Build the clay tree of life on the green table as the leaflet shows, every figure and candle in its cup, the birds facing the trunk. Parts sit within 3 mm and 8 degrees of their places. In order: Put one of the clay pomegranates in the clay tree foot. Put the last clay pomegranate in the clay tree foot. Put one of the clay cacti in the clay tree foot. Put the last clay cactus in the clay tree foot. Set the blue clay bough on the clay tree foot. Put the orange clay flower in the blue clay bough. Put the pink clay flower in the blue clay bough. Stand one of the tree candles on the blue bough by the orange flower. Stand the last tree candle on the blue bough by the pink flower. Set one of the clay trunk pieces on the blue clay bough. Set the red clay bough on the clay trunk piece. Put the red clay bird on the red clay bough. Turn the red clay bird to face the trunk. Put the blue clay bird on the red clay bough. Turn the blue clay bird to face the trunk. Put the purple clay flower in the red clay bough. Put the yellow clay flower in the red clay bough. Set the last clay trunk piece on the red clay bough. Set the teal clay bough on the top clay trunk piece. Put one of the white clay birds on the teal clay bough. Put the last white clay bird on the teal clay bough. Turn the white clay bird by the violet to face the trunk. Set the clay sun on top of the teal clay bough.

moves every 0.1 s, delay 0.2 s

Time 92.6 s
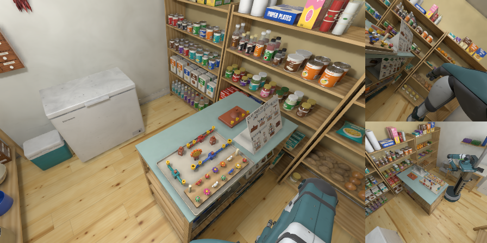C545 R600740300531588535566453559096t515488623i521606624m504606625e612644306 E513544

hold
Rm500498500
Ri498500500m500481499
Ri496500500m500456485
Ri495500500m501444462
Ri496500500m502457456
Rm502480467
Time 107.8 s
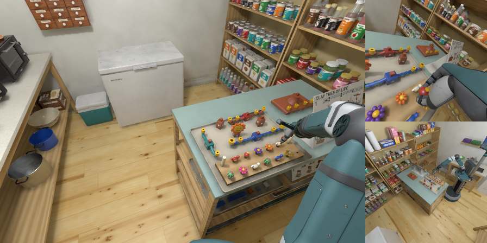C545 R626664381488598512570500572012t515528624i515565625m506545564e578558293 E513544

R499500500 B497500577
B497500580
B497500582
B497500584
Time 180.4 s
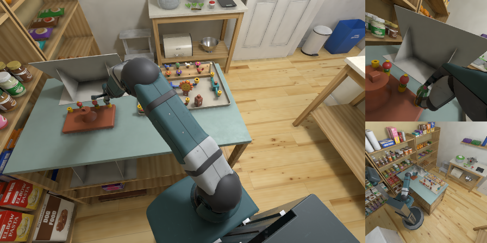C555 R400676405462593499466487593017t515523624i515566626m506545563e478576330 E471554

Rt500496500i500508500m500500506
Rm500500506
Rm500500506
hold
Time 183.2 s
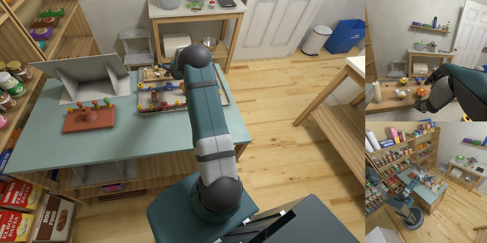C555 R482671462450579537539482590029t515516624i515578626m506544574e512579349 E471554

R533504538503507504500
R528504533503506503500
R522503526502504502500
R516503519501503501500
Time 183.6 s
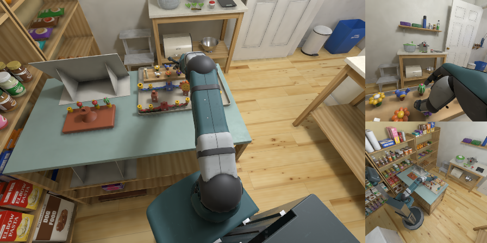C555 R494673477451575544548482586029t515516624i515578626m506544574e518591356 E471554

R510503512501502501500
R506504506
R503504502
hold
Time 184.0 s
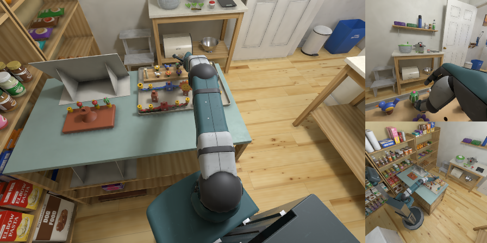C555 R501674486451573547553481583029t515516624i515578626m506544574e520601359 E471554

R501502500
hold
hold
hold
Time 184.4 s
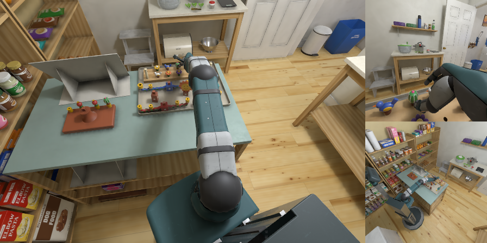C555 R502675487451573548553481583029t515516624i515578626m506544574e521602360 E471554

R496505503
R492511507500499500500
R490515509
R490515509500499500500
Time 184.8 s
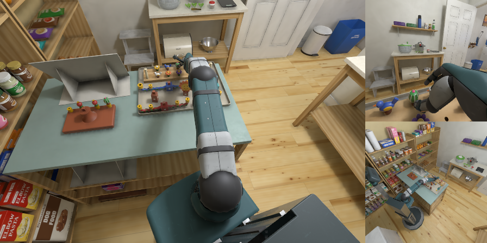C555 R501677488451573548553481583029t515516624i515578626m506544574e520603360 E471554

R491513508501499500500
R493511507
R495507505
R497505503500500500500
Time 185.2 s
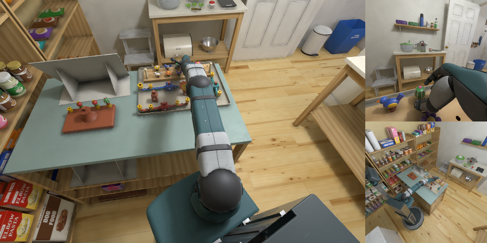C555 R497683491450573547551481584029t515516624i515578626m506544574e519615361 E471554

hold
hold
hold
hold
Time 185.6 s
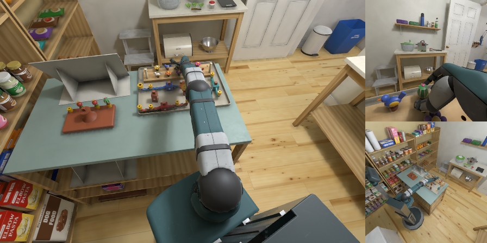C555 R496685492450573547551481584029t515516624i515578626m506544574e518620361 E471554

hold
Rt500505500i500495500
hold
Ri500494500
Rt500504500i500494500
Rt500504500i500494500
Rt500504500i500494500
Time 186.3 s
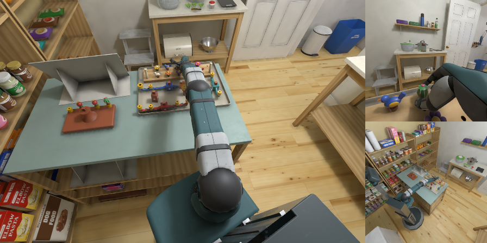C555 R496685492450573547551481584022t515521624i515572626m506544574e518620361 E471554

Rt500504500i500494500
Rt500504500i500494500
Rt500501500i500497499
Rt501505499i501494498m500500498
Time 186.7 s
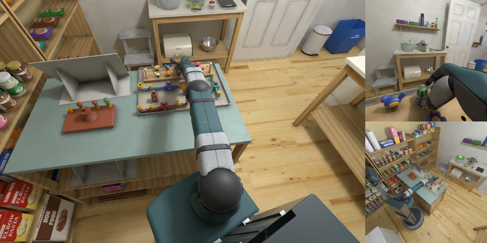C555 R496684492450573547551481584016t515524624i515567626m506544574e518620361 E471554

R500499500t501507498i501492497m500500497
R500493500t501508498i501493498
R500486500t501509498m500500497
R500478500m500500497
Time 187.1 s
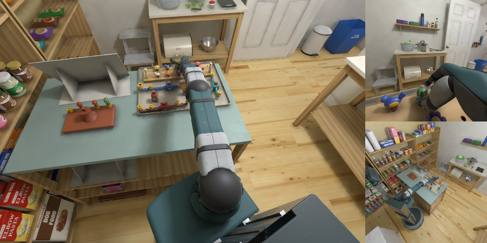C555 R496684492450573547551481584015t515524624i516564625m506544572e518620361 E471554

R499472499m500500497
R493468493500499500500m500500497
R485467485500498500500
R474471475500496500500i501493499m500500497
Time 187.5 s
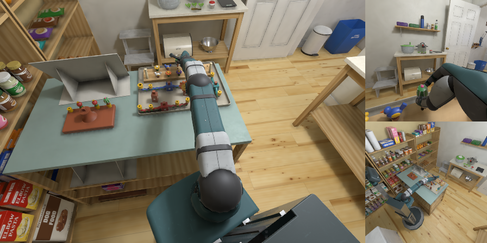C555 R496674492450573547551481584014t515525624i516565625m506544569e518613361 E471554

R465477467499495500500
R460483462499493499500m500500497
R457487459499493499500
R455490458499493500500
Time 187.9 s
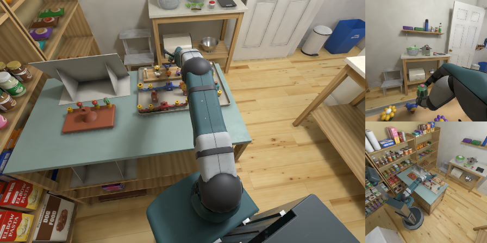C555 R484663481447573544546481587014t515525624i516565626m506544566e515593356 E471554

R454491458500492500500
R454492457500492500500
R454493457499492500500
R453493458499491500500
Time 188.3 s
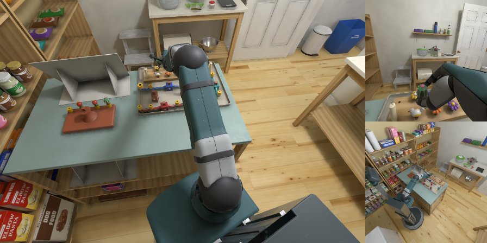C555 R466659463443573538536480591014t515525624i516565626m506544564e509578348 E471554

R452492459499491500500
R451492460500491500500
R450492461500491500500
R449492463499490500500
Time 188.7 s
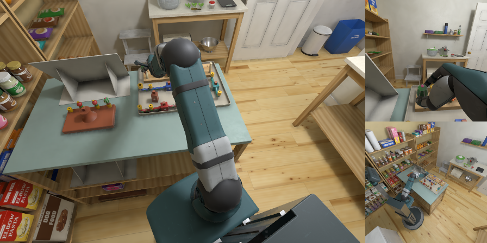C555 R448655445439573531525481595014t515525624i516565626m506544564e502570340 E471554

R448492466499490500500
R446492468500490500500
R445491470500490500500
R445491472500491500500
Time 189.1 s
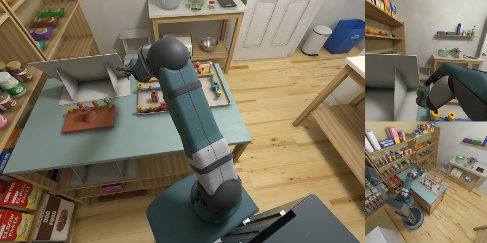C555 R430652432436573523513481597014t515525624i516565626m506544564e496565333 E471554

R444492473500491500500
R443492475500491501500
R443491476500491501500
R443491477500491500500
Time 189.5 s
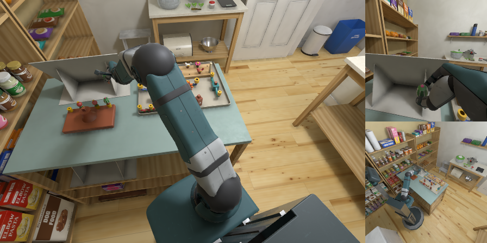C555 R407649420433573514499481598014t515525624i516565626m506544564e488566328 E471554

R443491477500492500500
R443493477500492500500
R443495478500492501500
R443499478500492501500
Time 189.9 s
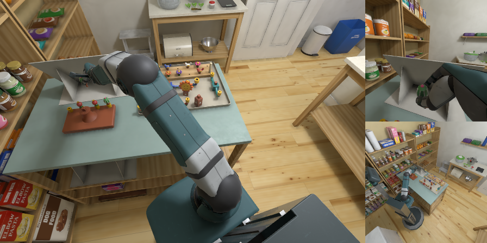C555 R380645409432573504485481597014t515525624i516565626m506544564e479571326 E471554

R445506478500493500500
R454521481500494500500
R465534486500496501500
R481541493500498501500
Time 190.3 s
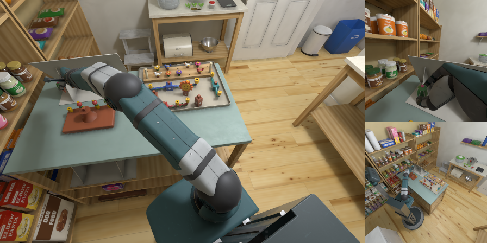C555 R359645401432574497476481595014t515525624i516565626m506544564e468582324 E471554

R494540498
R500532500
R501522500
R500514500
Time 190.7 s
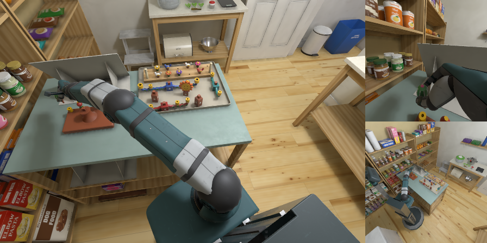C555 R349662396432573494472481594014t515525624i516565626m506544564e461597325 E471554

R500510500
R501506500
R501503500
R501502501
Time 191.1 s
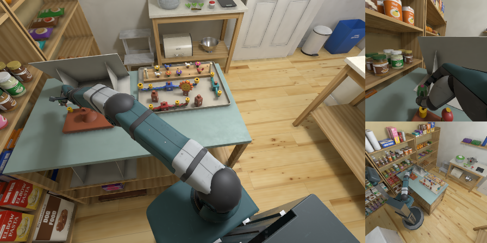C555 R349668396432573494472481594014t515525624i516565626m506544564e460602326 E471554

hold
R500501500
hold
hold
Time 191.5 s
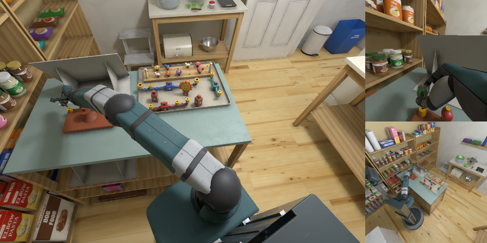C555 R349669397432573494472481594014t515525624i516565626m506544564e460602326 E471554

hold
R502502500497501499500
R503504499494502499500
R502505500495502499500
R501505501
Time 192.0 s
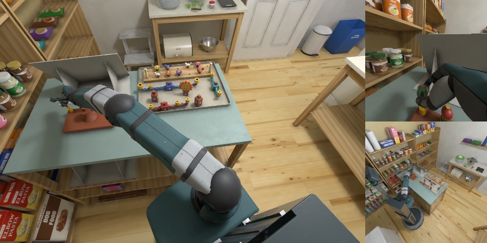C555 R349670396432573494473483595014t515525624i516565626m506544564e460602326 E471554

R499506502
R498505503
R499504502
R500504500
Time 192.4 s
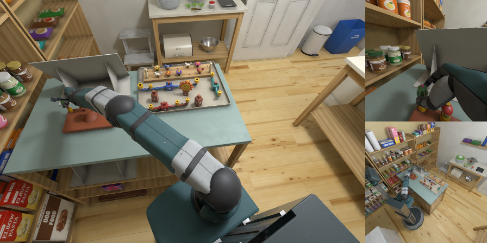C555 R350672397433574492474487596014t515525624i516565626m506544564e460604326 E471554

R501503500
R500502500
R500501500
hold
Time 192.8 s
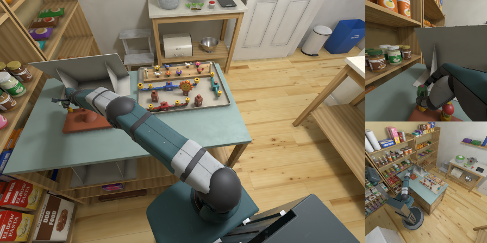C555 R349674397433574492474487596014t515525624i516565626m506544564e460606327 E471554

hold
R501503500
R501507500
R500507500
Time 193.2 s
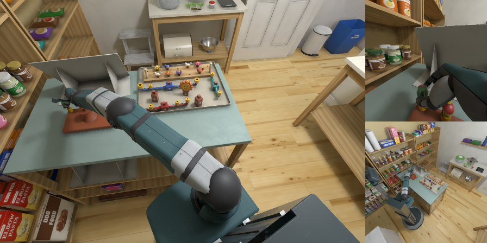C555 R349674397433574492474487596014t515525624i516565626m506544564e460606327 E471554

R500504500
hold
hold
hold
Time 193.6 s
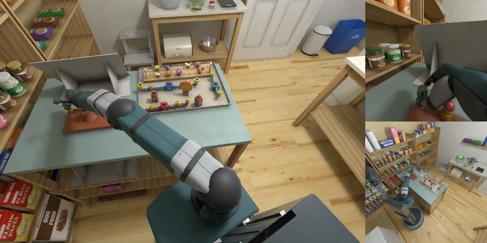C555 R349677397433574492474487596014t515525624i516565626m506544564e459608327 E471554

Rt501504500i500496499
R500500499t500501500i500499500
Rt500498500i500502500
R500500500t500496500i500504500
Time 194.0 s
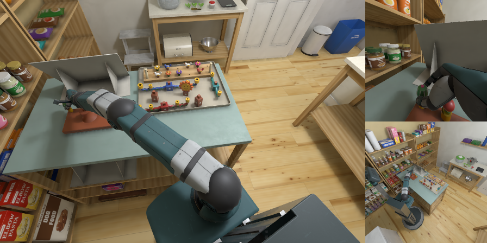C555 R349677397433574492474487596014t515525624i516565626m506544564e459608327 E471554

Rt500489500i500513500m500500502
Rm500499506
Rt501495500i500508500m500500506
Ri500501499m500500506
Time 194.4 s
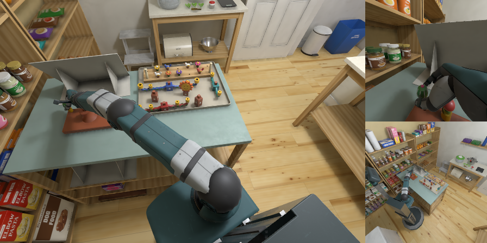C555 R349677397433574492474487596025t515518625i515574626m506544565e459608327 E471554

Rm500500505
Rt500501500
R500495500
R500486500
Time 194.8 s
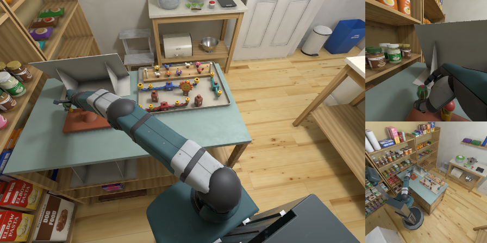C555 R349677397433574492474487596030t515516624i516577625m506544572e459608327 E471554

R502476500
R505467500
R516467502501500498500
R533474505502501495500
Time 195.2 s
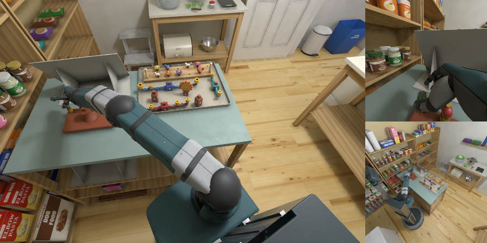C555 R350671397433574492474487596029t515516624i516577625m506543574e460604326 E471554

R546483507502501493500
R552491508502501493500
R553497508502501492500
R553501508502502492500
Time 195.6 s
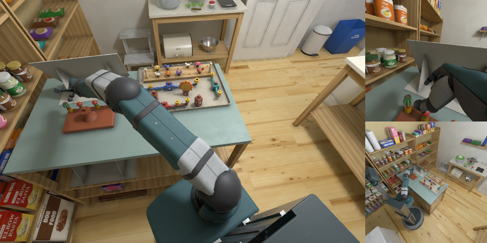C555 R365660399438578495475486596029t515516624i516577625m506543574e466587326 E471554

R554503508502502492500
R554504508501502492500
R553503509501502492500
R553504510501502492500
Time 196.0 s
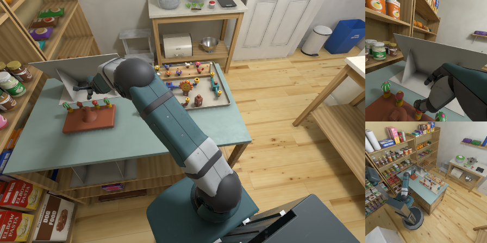C555 R387661403446584499476485596029t515516624i516577625m506543574e476573326 E471554

R554504512501503492500
R553504514501503492500
R552504517500503492500
R551504519500503492500
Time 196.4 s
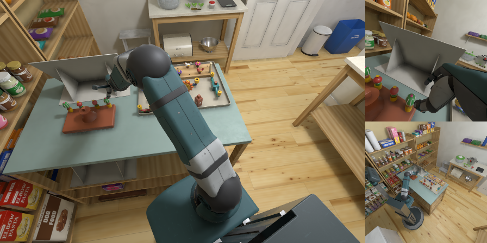C555 R410662407455589502478486596029t515516624i516577625m506543574e485566326 E471554

R550503521500503492500
R550504523500503492500
R549504525499503492500
R548504527499503492500
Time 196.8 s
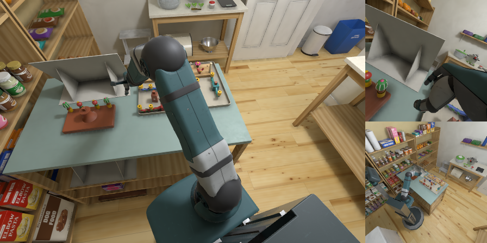C555 R431664415466594504480488597029t515516624i516577625m506543574e493562328 E471554

R547504530499503492500
R547504531499502492500
R546505532498502492500
R545505532498502493500
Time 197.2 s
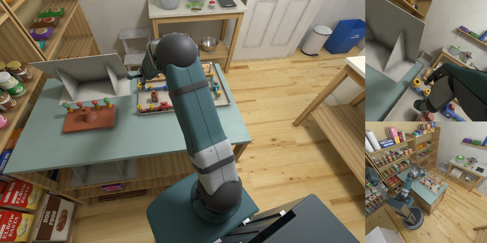C555 R449666425475597504483491598029t515516624i516577625m506543574e500563333 E471554

R545506532498502493500
R545507532498502493500
R541509529498501494500
R534511524499501495500
